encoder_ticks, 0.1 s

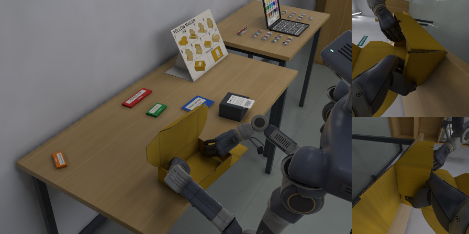R joints 11 5 -5 106 46 -68 -115, 517 -122 33, 80 0 -59, -1 100 0, 0, tips 15 39 124, 21 51 126, 3 50 125, -12 49 121, -27 48 109. L joints 14 23 -14 93 49 -78 -104, 557 99 45, 68 -10 -73, 12 99 -2, 27, tips 15 -26 124, 21 -70 125, 4 -66 125, -13 -66 122, -28 -68 109. Torso joints 501. Base. Camera -26 977 1040, 44 -70 -57, -84 -54 1
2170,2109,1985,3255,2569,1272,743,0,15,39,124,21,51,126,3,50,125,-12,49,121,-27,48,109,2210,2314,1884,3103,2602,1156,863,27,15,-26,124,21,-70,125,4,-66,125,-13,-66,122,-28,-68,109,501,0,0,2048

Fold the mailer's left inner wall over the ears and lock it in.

2171,2098,1986,3251,2580,1287,718,0,16,72,107,19,28,114,5,40,120,-12,47,120,-24,45,107,2205,2313,1870,3110,2563,1159,864,11,16,-37,121,21,-63,124,4,-62,124,-13,-63,122,-28,-65,109,500,0,0,2048
